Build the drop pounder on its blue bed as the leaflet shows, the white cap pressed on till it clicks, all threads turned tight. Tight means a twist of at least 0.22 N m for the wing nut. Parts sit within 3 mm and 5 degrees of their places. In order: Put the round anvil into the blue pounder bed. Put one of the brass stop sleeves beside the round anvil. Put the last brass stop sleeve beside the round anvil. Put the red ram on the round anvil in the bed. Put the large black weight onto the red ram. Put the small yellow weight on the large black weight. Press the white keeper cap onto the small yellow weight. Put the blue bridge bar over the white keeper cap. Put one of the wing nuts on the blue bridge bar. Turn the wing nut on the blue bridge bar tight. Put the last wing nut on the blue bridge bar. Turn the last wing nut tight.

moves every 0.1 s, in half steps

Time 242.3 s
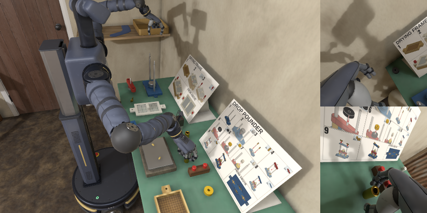C538 R541699411500600500586500449043t515518624i524576625m506575625r490540566l479539560e481615361 L499613611500600500404500474068t515495624i524412625m506411626r490459566l479461559e397579617

Rt500504500i500495500m500495500
R498500499t500504500i500495500m500495500
R498500499500502500500t500504500i500495500m500495500
Rt500504500i500495500m501500500
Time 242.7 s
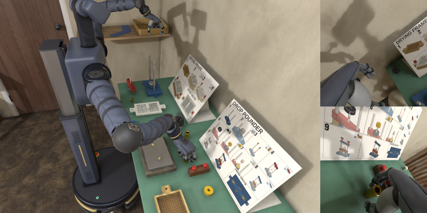C538 R541700411500600500586500448032t515522624i524569625m506570626r490540566l479539560e481615362 L499613611500600500403500474068t515495624i524412625m506411626r490459566l479461559e397579617

Rt500504500i500495500m500502500
Rt499504500i500498500m500502500
Rt499504500i500501500
Rt500505500
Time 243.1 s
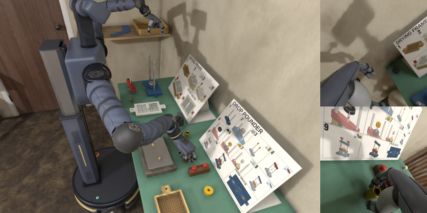C538 R541700411500600500585500448027t515527624i524567626m506571626r490540566l479539560e481615362 L499613611500600500404500474068t515495624i524412625m506411626r490459566l479461559e397579617

Rt500505500i500501500
Rt500504500
Rt500504500
Rt500503499i500498499m500498499
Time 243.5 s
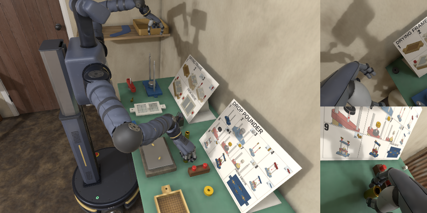C538 R541700411500600500586500448023t515532625i524568626m506571626r490540566l479539560e481615362 L499613611500600500404500474068t515495624i524412625m506411626r490459566l479461559e397579617

Rt501508497i499495498m500495498r500501498l500500498
Rt501514495i499492498m500492498r500500497
Rt501512496r500500497l501500497
Rm500495499r500500497
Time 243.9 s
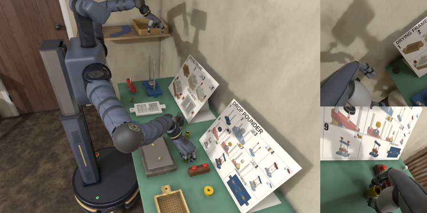C538 R541700411500600500585500448018t515534624i524566625m506568625r490540563l479539557e481615362 L499613611500600500404500474068t515495624i524412625m506411626r490459566l479461559e397579617

Rt501509498i499495499m500497499r500500497l501501497
Rr500500497
Rt501509497r500500497l500500498
R500496500r500500497l500500498
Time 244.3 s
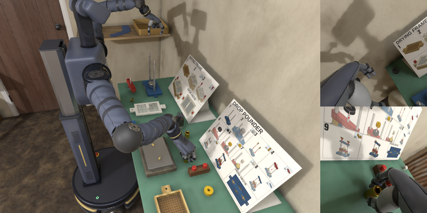C538 R541700411500600500586500448019t515533624i524566625m506568625r491540560l479540554e481615362 L499613611500600500404500474068t515495624i524412625m506411626r490459566l479461559e397579617

R500480500
R501458503500498500500i499494499r499501498l500501498
R495438520500494500500
R487428541500490500500m500496498
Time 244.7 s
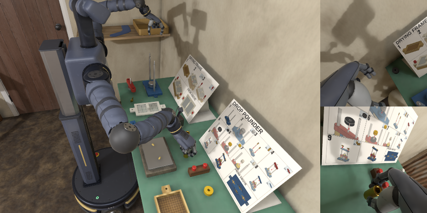C538 R540690414500600500587500451019t515534624i524566625m506568625r490541557l479541552e479614360 L499613611500600500403500474068t515495624i524412625m506411626r490459566l479461559e397579617

R480436570500484500500t501511497i499493498m500495498r500501499l500501499
R475452590500478500500t501513496i499492498m500494498e545486525
R472460600500474500500r500501499e556484534
R472460600500474500500t501514496i499491498m500493498r500502499e558480543
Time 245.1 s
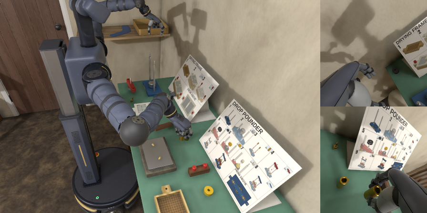C538 R535680433500600500594500466018t515534624i524566625m506568624r490542556l478542551e487611365 L499613611500600500404500474068t515495624i524412625m506411626r490459566l479461559e397579617

R470462599500476500500
R472460600500476500500
R472458600500474500500
R472458600500474500500e562472571
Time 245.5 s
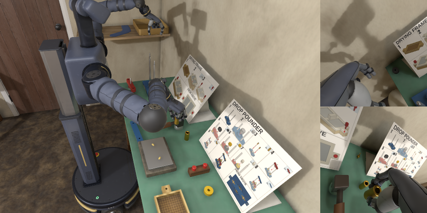C538 R529671454501600500599499484018t515533624i524565626m506567625r490543556l478542551e501608377 L499613611500600500404500474068t515495624i524412625m506411626r490459566l479461559e397579617

R472460600502476501500e559468580
R472460600502476501500e553468582
R470460599500476500500e549472584
R470460599500474500500e542472589
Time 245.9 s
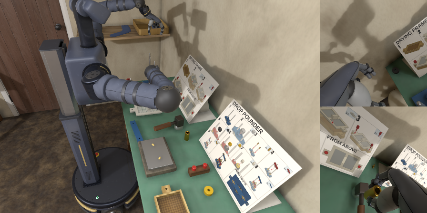C538 R523664473501600500600499499018t515533624i524565626m506567625r490543556l478542551e513601395 L499613611500600500404500474068t515495624i524412625m506411626r490459566l479461559e397579617

R473460598500474500500e534470586
R473458598502476501500e526470588
R470458599502476501500e520474590
R470458599500474500500e514474588
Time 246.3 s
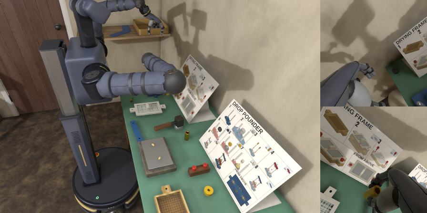C538 R516654497500600500598500520018t515533624i524565626m506567625r490543556l478542551e519595414 L499613611500600500404500474068t515495624i524412625m506411626r490459566l479461559e397579617

R471460597500474500500e508474587
R473460598502476501500e503476584
R472458600502476501500e499478582
R471458597500476500500e494478578
